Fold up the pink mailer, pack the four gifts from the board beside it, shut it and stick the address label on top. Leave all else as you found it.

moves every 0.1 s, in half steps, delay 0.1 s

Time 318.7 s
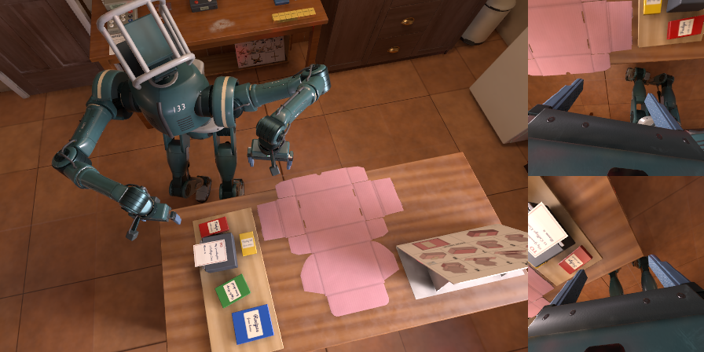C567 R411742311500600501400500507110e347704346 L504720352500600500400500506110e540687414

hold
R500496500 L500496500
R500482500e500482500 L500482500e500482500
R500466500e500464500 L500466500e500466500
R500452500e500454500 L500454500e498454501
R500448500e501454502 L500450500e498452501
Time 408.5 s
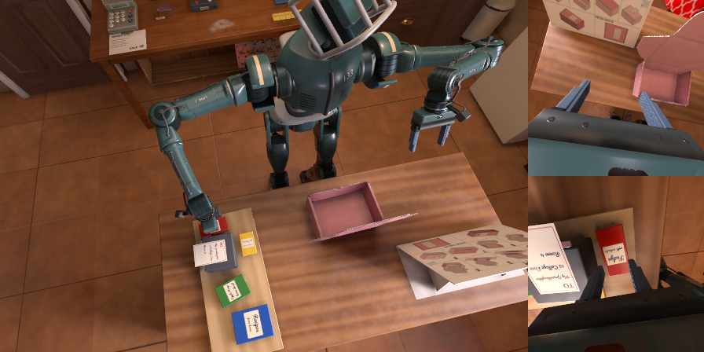C567 R449768314500600500469500595033e420692380 L629708365512586451403500476088e678682438

R497544500
R498530501
R499514506
R497504510
R495504513
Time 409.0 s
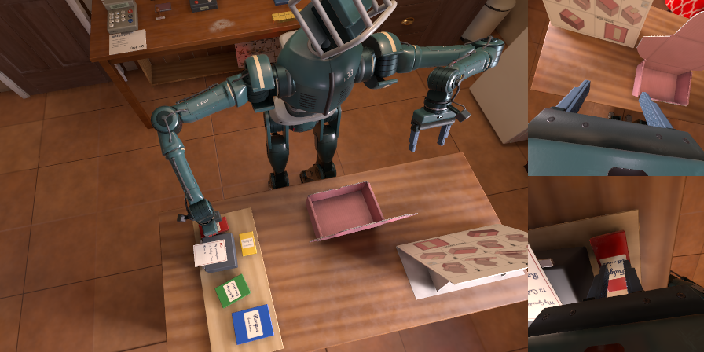C567 R449777314500600500469500595027e421693378 L629708365512586451403500476088e678682438

R495502513
R495494511
R498484504500500500540
R500478500500500500540
R500480500500500500540
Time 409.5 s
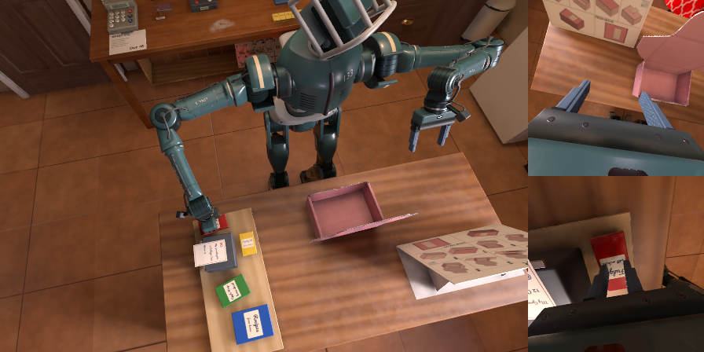C567 R448775317500600500469500595028e420693381 L629708365512587451403500476088e678682438

R500484500500500500540
R500484500500500500532
hold
hold
hold
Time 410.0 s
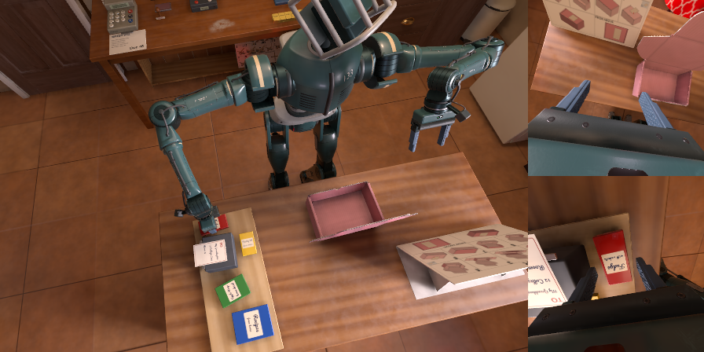C567 R448771317500600500469500595073e419693383 L629708365512586451403500476088e678682438

hold
R502524499500500500489
R502548496
R500550497
R502538499
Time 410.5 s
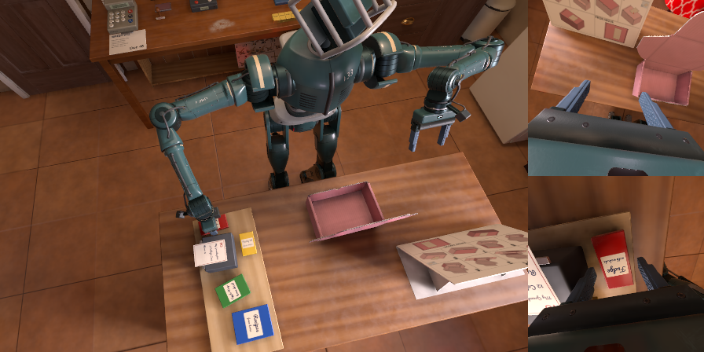C567 R448777316500600500469500595067e420694380 L629708365512586451403500476088e678682438

R500520500
R498508501500500500481
R500502500
hold
hold
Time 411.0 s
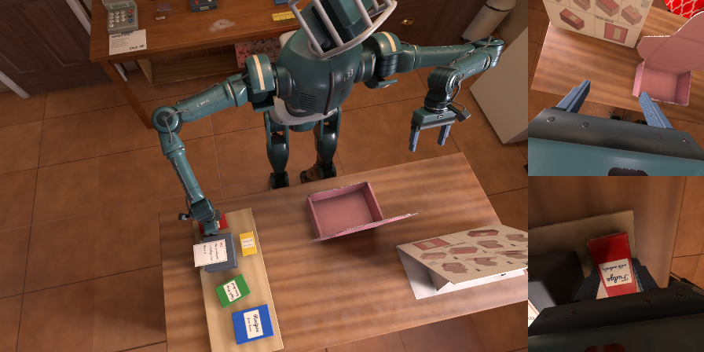C567 R448781317500600500469500595055e421694379 L629708365512586451403500476088e678682438

R502494499
R508452501500500500492
R516406506
R527386510
R536392513498494501500
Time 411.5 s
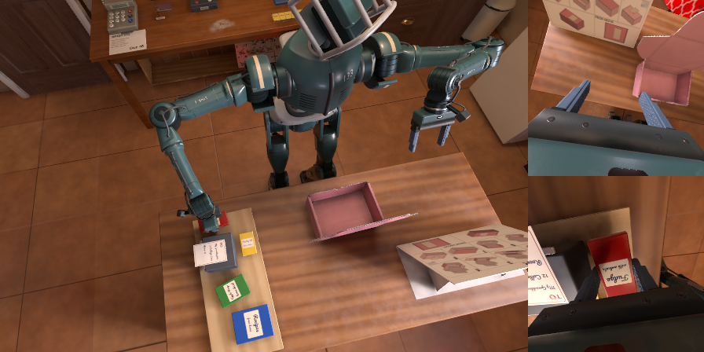C567 R450768317500600500469500595054e419693382 L629708365512587451403500476088e678682437

R549402514490472507500
R559410517483448510500
R567418521479438512500
R572424522479436512500
R575426523479436512500
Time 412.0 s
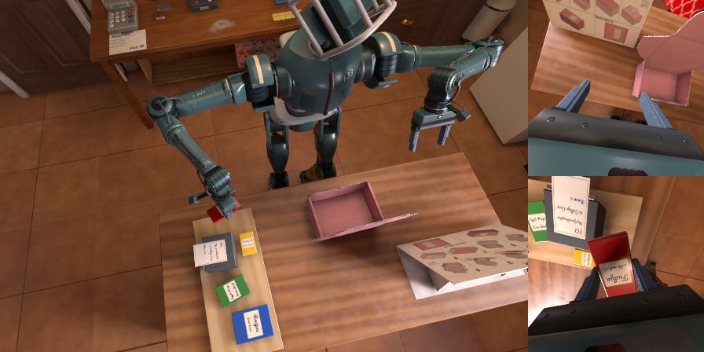C567 R465744322495599485435508576054e418691386 L629708365512586451403500476088e678682437

R577426522478436513500e508480487
R578426523478436513500e510474483
R578426523479436512500
R578426523479436512500
R579426522479436512500
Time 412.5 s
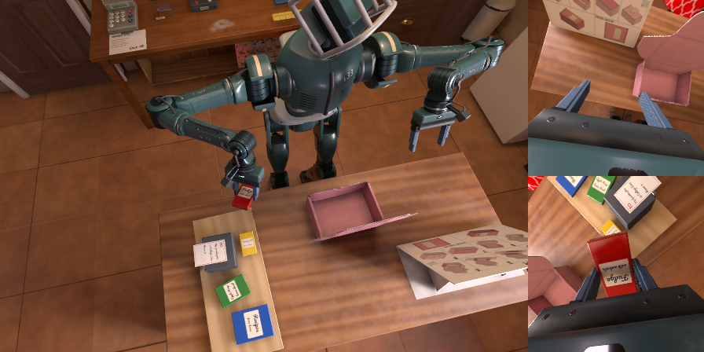C567 R486724328500593463403509523054e420686382 L629708365512587451403500476088e678681438

R581426524479436512500
R576430525479440512500
R546456516487462506500
R516486506
hold
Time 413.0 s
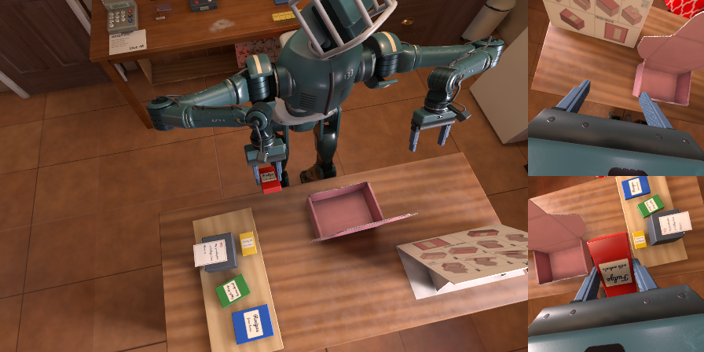C567 R503708334512587452403500476054e425678375 L629708365512586451403500476088e678681438

R499500498500500500500
hold
hold
hold
B498498504
B496494512
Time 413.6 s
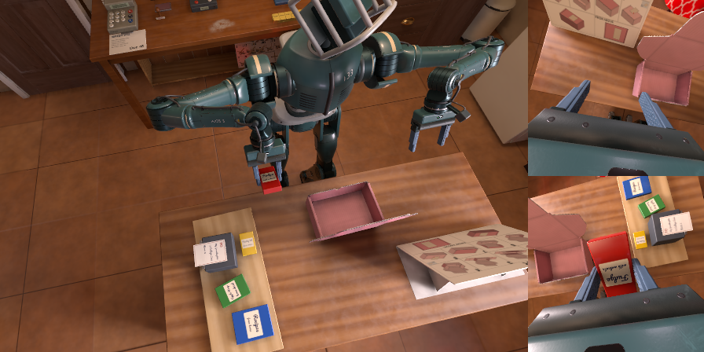C567 R503708333512587452403500475054e425678375 L629708365512587451403500476088e678681438

B494489522
B491484531
B488480539
B486477547
B485474554
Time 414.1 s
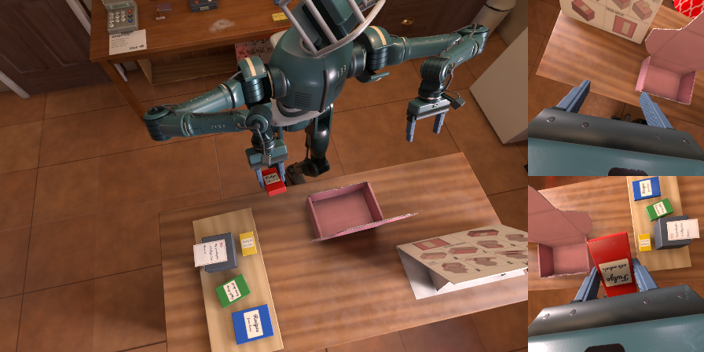C567 R507708332518587454407500464054e424678363 L628708379518586453407500464088e667681458

B483470561
B482467566
B481465570
B480463574
B479461577
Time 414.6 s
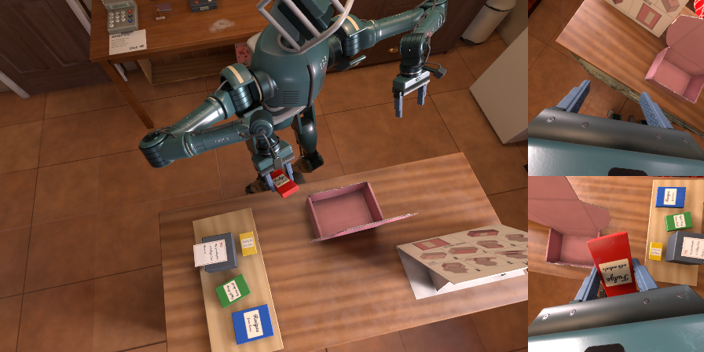C567 R514708331528587459417500444054e426678345 L621708403528586458417500444088e646681485

B478460579
B478460580
B478460580
B479461578
B480463575
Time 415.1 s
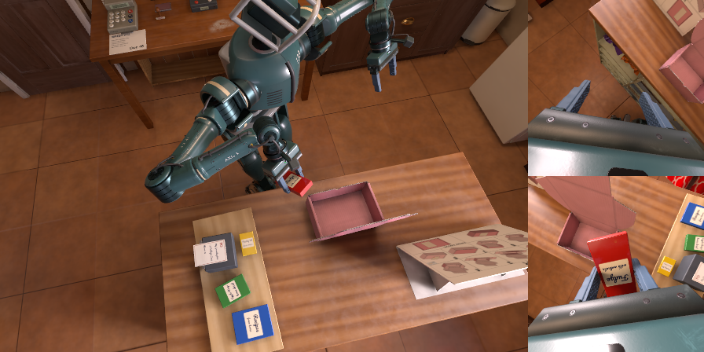C567 R523708332539587469437500422054e434678320 L605708433539586468437500422088e604681518

B481465571
B481467567
B483469562
B484472555
B486476548
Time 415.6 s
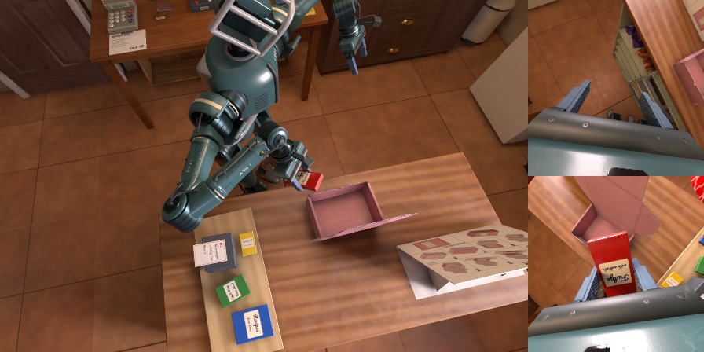C567 R531708334545587480459500409054e449678300 L584708453546586479459500409088e561681536

B488480541
B491484533
B493489524
B496493514
B498497506
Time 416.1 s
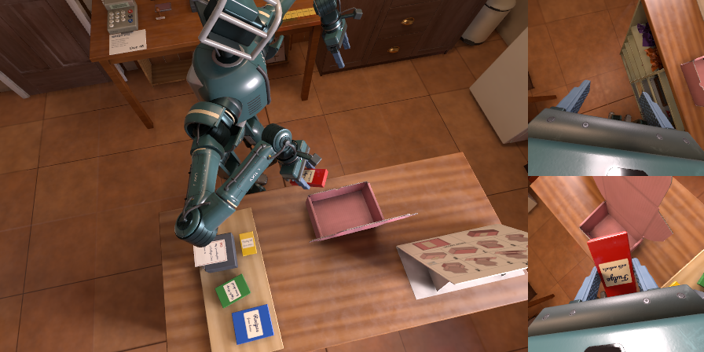C567 R534708336548587486471500404054e458678291 L572708461548586485471500404088e536681540

hold
hold
hold
hold
R524544488511526509500
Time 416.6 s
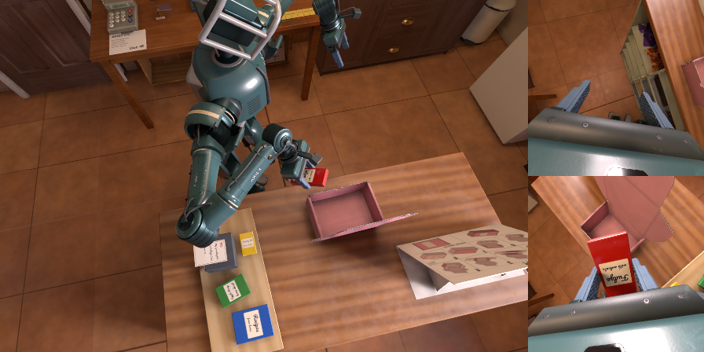C567 R534708337548587486472500404054e459678290 L572708461548586486471500404088e534681540

R547588479522554521500
R558608478526564526500
R558606478525566524500
R555604478526566523500e574514514
R554604479526566523500e566518514
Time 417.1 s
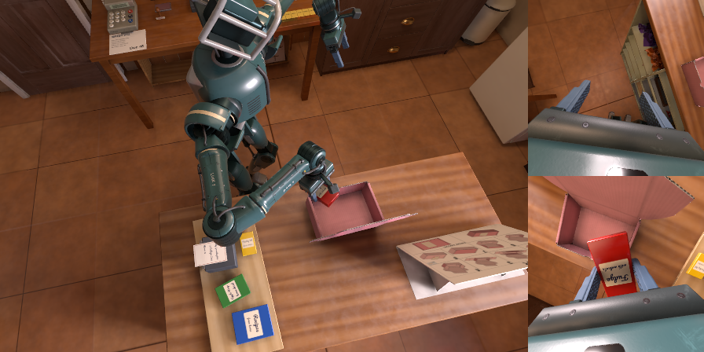C567 R548734331519597487424506435054e478681293 L572708461548586486471500404088e534681540

R553604482526564523500
R549606483525560522500
R536612482516542513500
R525616480506520505500
R514618485e525544512
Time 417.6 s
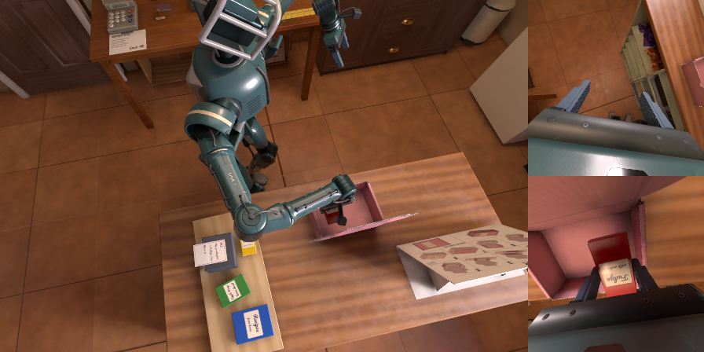C567 R559761327500600500404500473054e491689296 L572708461548586486471500404088e534681540

R506616491e524542513
R502586496
R500552500
R500522500
hold
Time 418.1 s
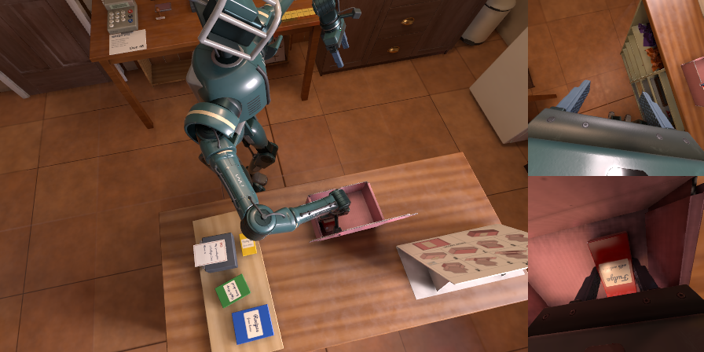C567 R560783325500600500403500474054e496699299 L572708461548586486471500404088e534681540

hold
hold
R500504500500500500514
R500504500500500500510
hold
hold
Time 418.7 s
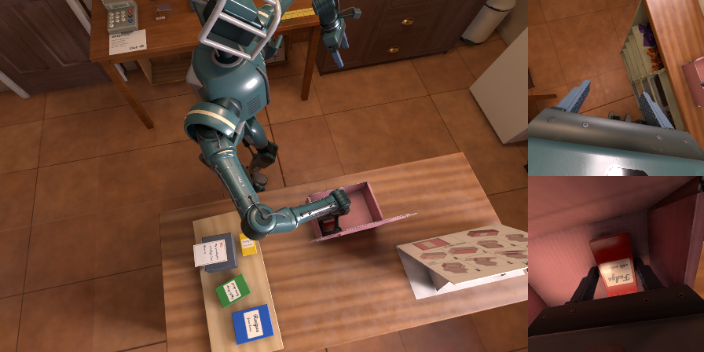C567 R560783325500600500403500474064e496699299 L572708461548586486471500404088e534681540

R497472500
R497418502
R492382506502500499500e477450485
R480382509e471446486
R455408502499488498540
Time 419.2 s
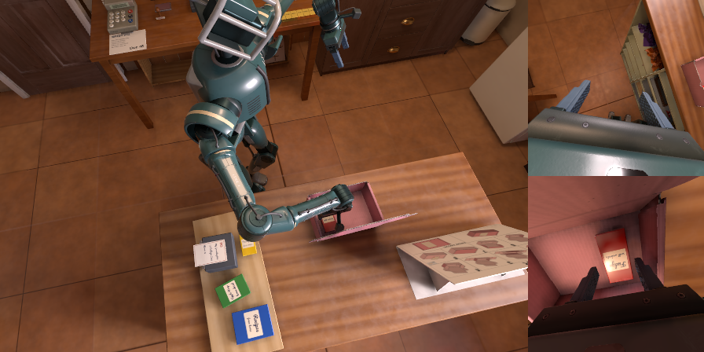C567 R559768325500600500403500474064e492693297 L572708461548586486471500404088e534681540

R425442492497464495540
R397470480495446493540
R378490473495442493500
R372498468495440493500
R371502466494440492500
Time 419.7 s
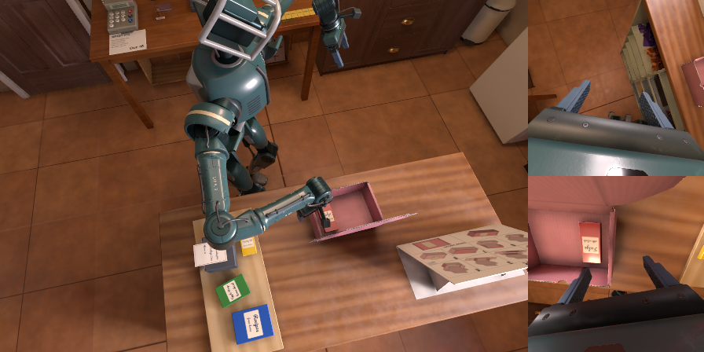C567 R538754322506600498418504443097e468689290 L572708461548586486471500404088e534682540

R381502457494442492500
R397504438495448493500
R417506414495456496500
R435506391496462498500e407518541
R448504378496464498500e434520535
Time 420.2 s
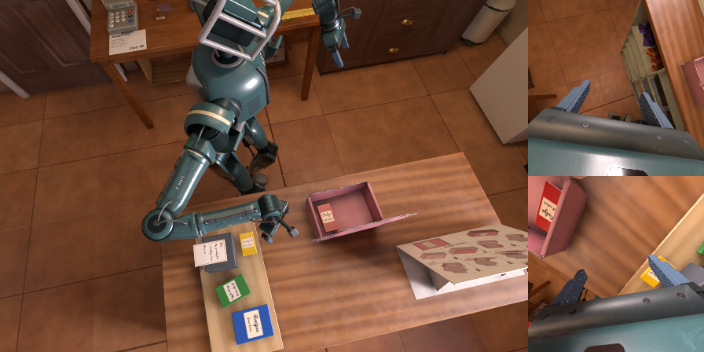C567 R509754307515599499455506411110e427695296 L572708461548586486471500404088e534682540

R453506374498464497500
R451508375497464495500
R452506373495466496500
R452504373495466496500e502502499
R453506374495464496500e516508491
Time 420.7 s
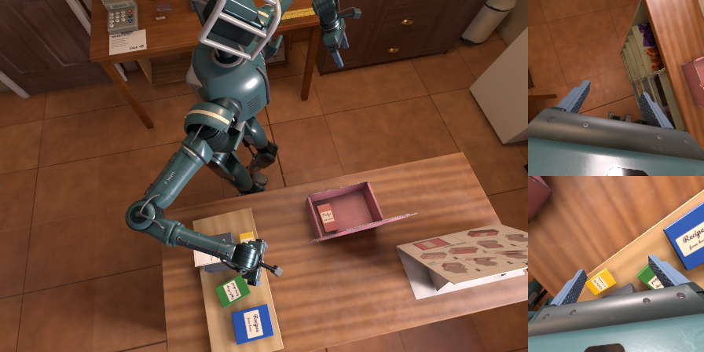C567 R494756270519598503490505401110e416698301 L572708461548586486471500404088e534682540

R453506374497464495500
R454504373497466495500
R457506384495468496500
R464506401495472496500
R468506413496476498500
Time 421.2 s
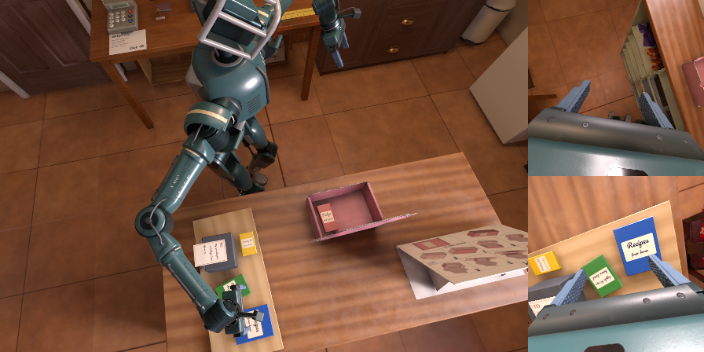C567 R483757241522597507518503402110e425696296 L572708461548586486471500404088e534681540

R478502435497482500500
R492500469497490500500
R501500492
hold
R502500499
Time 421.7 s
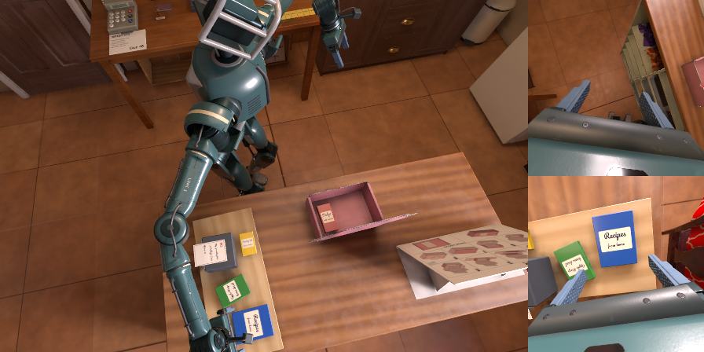C567 R478758227523597508531501405110e438693292 L572708461548586486471500404088e534681540

hold
hold
R516524506500504500500
R533548509500508500500
R540560508500508500500
